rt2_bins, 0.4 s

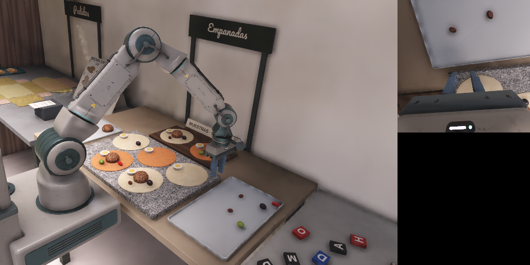R 526 -222 889, -1 0 -100, -100 2 1, 32. Base. Camera -276 -778 1489, 70 58 -42, 67 -74 9

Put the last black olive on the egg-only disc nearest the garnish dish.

0 136 51 127 127 128 125 181 128 128 128
